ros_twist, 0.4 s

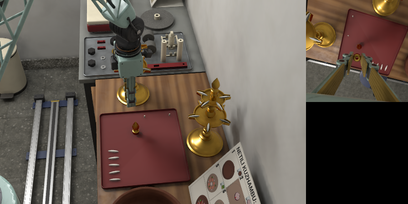R 448 -503 206, -1 0 -100, -99 -13 1, 27. Camera -563 -461 1283, 67 -9 -74, -11 -99 2

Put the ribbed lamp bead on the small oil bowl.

twist: {linear: {x: 0.159, y: -0.017, z: 0.156}, angular: {x: 0.00, y: 0.00, z: 0.00}}
gripper: {position: 0.020}
